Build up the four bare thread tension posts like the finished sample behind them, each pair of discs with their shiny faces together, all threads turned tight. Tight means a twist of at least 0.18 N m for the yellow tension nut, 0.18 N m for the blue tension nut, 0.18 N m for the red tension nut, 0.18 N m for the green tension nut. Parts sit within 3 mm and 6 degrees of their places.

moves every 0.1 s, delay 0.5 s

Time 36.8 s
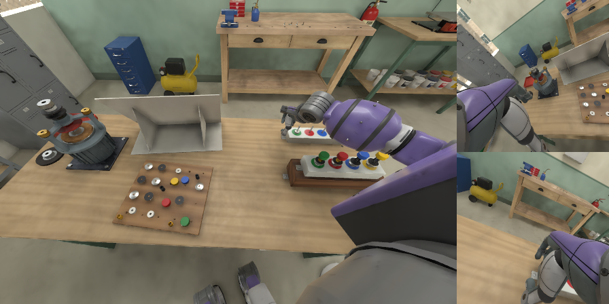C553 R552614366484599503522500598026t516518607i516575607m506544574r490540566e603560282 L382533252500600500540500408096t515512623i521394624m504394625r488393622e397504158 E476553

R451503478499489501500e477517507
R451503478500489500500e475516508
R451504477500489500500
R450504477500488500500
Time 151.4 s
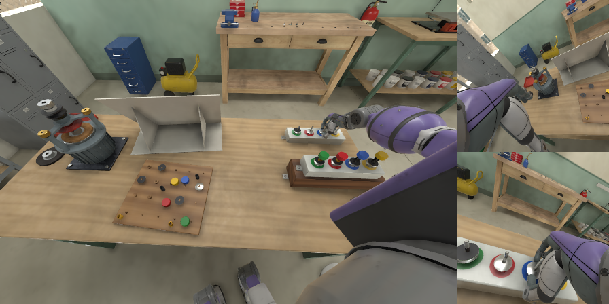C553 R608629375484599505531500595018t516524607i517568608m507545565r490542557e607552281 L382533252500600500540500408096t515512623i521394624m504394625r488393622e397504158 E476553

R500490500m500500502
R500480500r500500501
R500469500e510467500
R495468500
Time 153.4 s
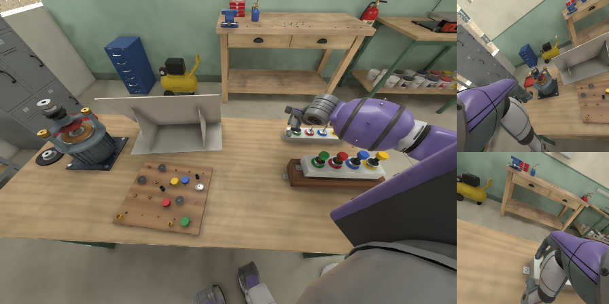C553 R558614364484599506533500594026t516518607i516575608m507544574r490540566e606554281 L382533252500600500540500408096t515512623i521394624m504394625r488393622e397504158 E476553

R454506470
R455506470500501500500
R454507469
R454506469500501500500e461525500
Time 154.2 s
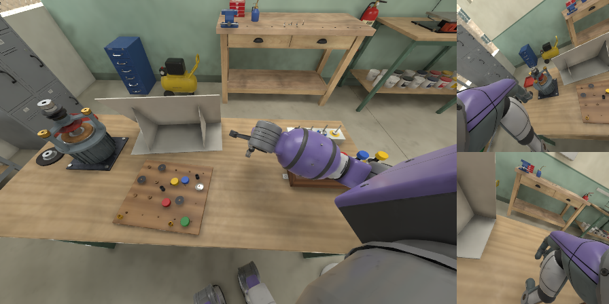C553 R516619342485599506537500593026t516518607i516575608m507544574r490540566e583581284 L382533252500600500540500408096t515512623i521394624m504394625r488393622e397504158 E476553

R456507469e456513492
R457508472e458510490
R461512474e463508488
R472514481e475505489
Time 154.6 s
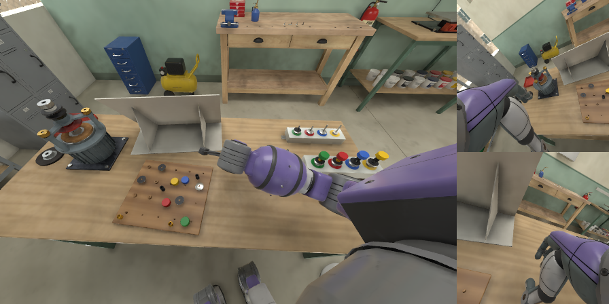C553 R497621329485599506538500592026t516518607i516575608m507544574r490540566e566591283 L382533252500600500540500408096t515512623i521394624m504394625r488393622e397504158 E476553

R484515489e488503492
R494511496
R499506498
hold
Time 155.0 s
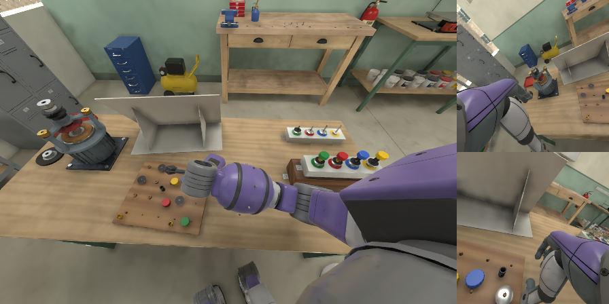C553 R477624316485599507539500592026t516518607i516575608m507544574r490540566e547596280 L382533252500600500540500408096t515512623i521394624m504394625r488393622e397504158 E476553

hold
hold
R500503500
R499507499
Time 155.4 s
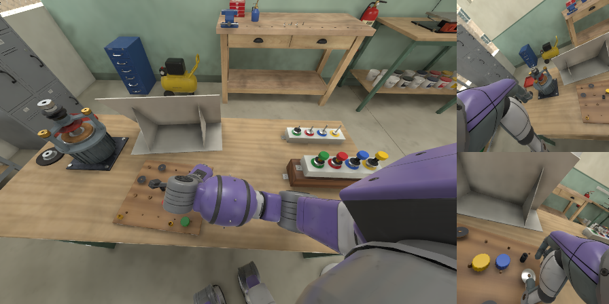C553 R469630311485599507539500592026t516518607i516575608m507544574r490540566e540598277 L382533252500600500540500408096t515512623i521394624m504394625r488393622e397504158 E476553

R499511499
R499514499
R500513500
R500509500
hold
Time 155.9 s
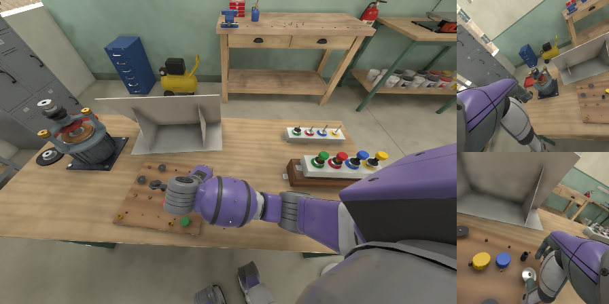C553 R469630311485599507539500592026t516518607i516575608m507544574r490540566e540598276 L382533252500600500540500408096t515512623i521394624m504394625r488393622e397504158 E476553

R500502500
hold
hold
Rt500503500i500497500
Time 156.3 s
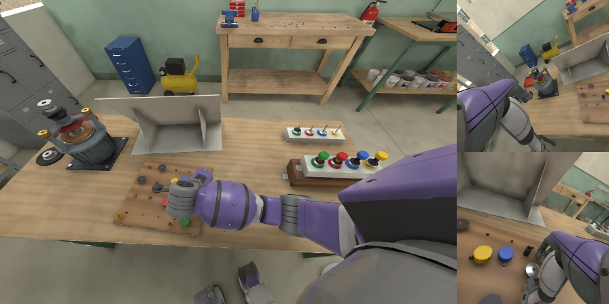C553 R468636311485599507539500592026t516518607i516575608m507544574r490540566e540599275 L382533252500600500540500408096t515512623i521394624m504394625r488393622e397504158 E476553

Rt500505500i500495500
hold
Ri501495500
Ri501495500
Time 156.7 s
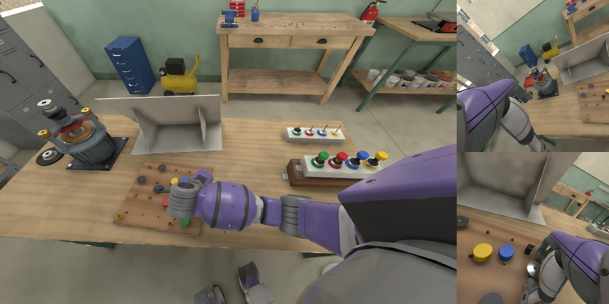C553 R469637311485599507539500592026t516518607i516575608m507544574r490540566e541599274 L382533252500600500540500408096t515512623i521394624m504394625r488393622e397504158 E476553

Ri501495500
Rt501503500i500498500
Rt501504500i500501500
R500500499t501505500
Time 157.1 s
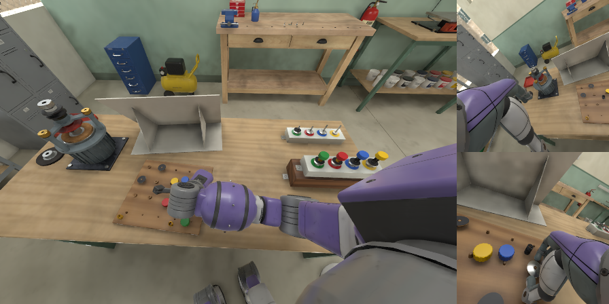C553 R469637311485599507539500592020t516522607i517570608m507544574r490540566e541599274 L382533252500600500540500408096t515512623i521394624m504394625r488393622e397504158 E476553

Rt500501499i500497499
Rt500501498i501493498m500500497r500500497
hold
R500500500t500502499m500500497r500500497
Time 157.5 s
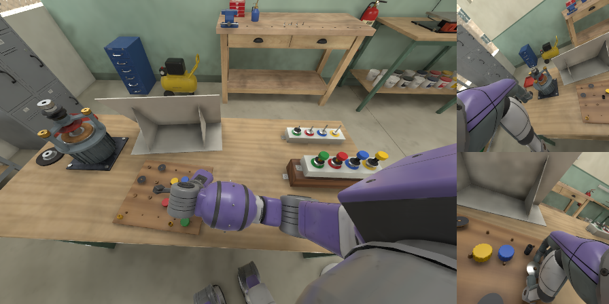C553 R469637311485599507539500592016t517524607i517567608m507544574r490540566e541599274 L382533252500600500540500408096t515512623i521394624m504394625r488393622e397504158 E476553

R500498499m500500497r500500497
R500495499m500500497r500500497
R500492500i500496498m500500497r500500497
R500490500i500495498m500500497r500501498
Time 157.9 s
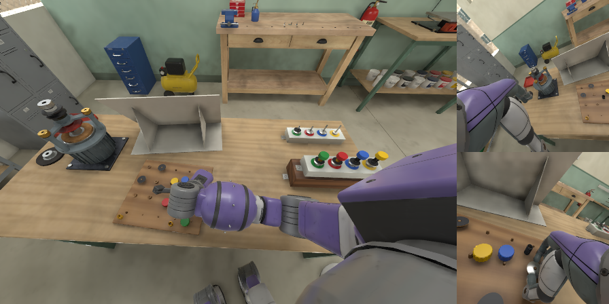C553 R469637311485599507539500592014t517526606i518566607m507544572r490540564e541599274 L382533252500600500540500408096t515512623i521394624m504394625r488393622e397504158 E476553

R500489500t499501500i500497499
R500490500t499500499
R500492500m500500501r500500501e499498505
R500494500
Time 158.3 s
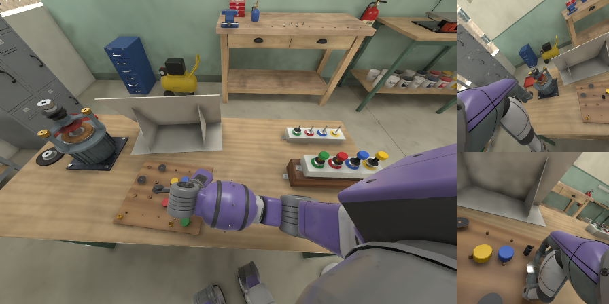C553 R469635310485599507539500592014t517526606i518566608m507544569r490540560e541599274 L382533252500600500540500408096t515512623i521394624m504394625r488393622e397504158 E476553

hold
R500499500
hold
hold
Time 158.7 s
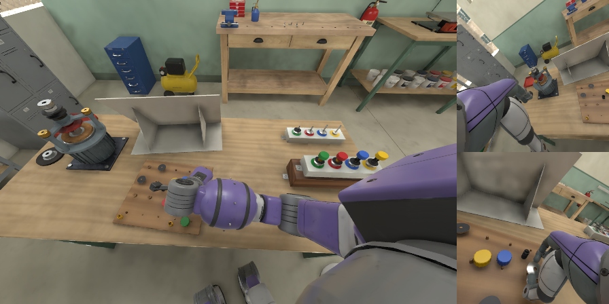C553 R469631310485599507539500592014t517526607i517566608m507544566r490541559e540599275 L382533252500600500540500408096t515512623i521394624m504394625r488393622e397504158 E476553

R502495502
R507490505
R518489512
R529489519
R538491525e535492512
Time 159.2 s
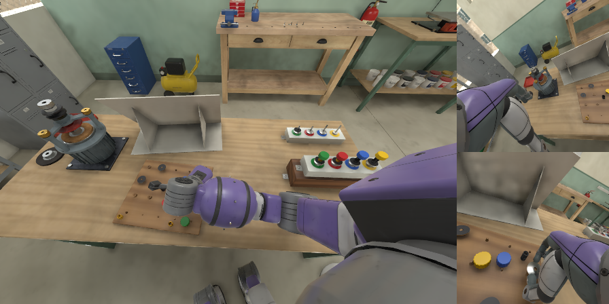C553 R469630310485599507539500592014t517525606i517566608m507544567r490541560e540598276 L382533252500600500540500408096t515512623i521394624m504394625r488393622e397504158 E476553

R542493529e541489512
R545494531e543486510
R543494530500499500500e542485507
R544494529e542482506
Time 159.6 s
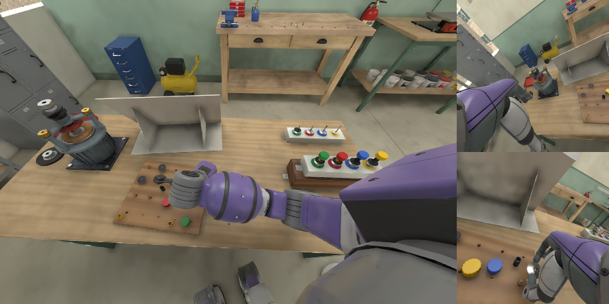C553 R474626314485599507539500592014t517525606i517566608m507544567r490541560e543598278 L382533252500600500540500408096t515512623i521394624m504394625r488393622e397504158 E476553

R544493530
R545493531500499500500
R545494530
R545493530e537473502
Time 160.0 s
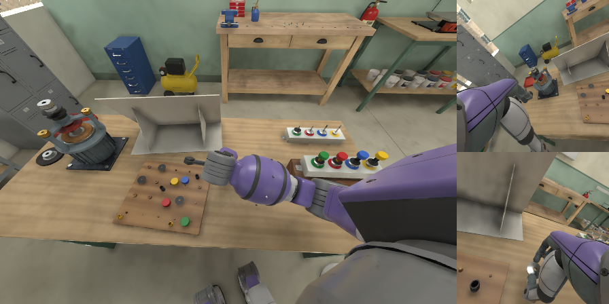C553 R492623326485599506539500592014t517525606i517566608m507544567r490541560e559593282 L382533252500600500540500408096t515512623i521394624m504394625r488393622e397504158 E476553

R545493530501499499500e535470502
R545494529
R545494529500499500500
R547494528
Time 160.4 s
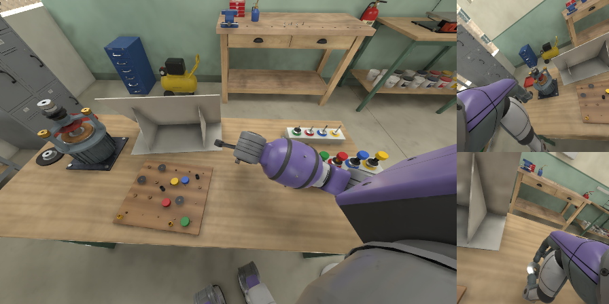C553 R511620338484599506537500593014t517525606i517566608m507544567r490541560e577585283 L382533252500600500540500408096t515512623i521394624m504394625r488393622e397504158 E476553

R546495525500499500500
R548496523
R548496521500499500500e521465497
R549496519
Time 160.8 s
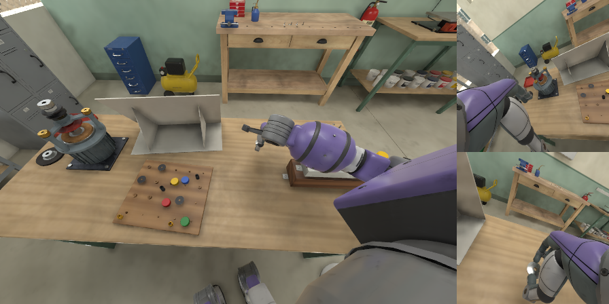C553 R531618351485599506536500593014t517525606i517566608m507544567r490541560e592573284 L382533252500600500540500408096t515512623i521394624m504394625r488393622e397504158 E476553

R550496518
R552498515500499500500
R552498513t500502500i501496499
R552498511500499500500i501496498
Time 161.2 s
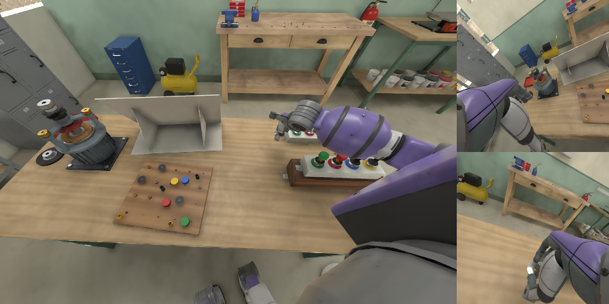C553 R551616361484599506534500594014t517525606i517566608m507544567r490541560e602561282 L382533252500600500540500408096t515512623i521394624m504394625r488393622e397504158 E476553

R552499510m500500499r500501499
R553499508500499500500t500503499m500501498r500501498
R553500506t500503498
R553500505501500499500m500500498
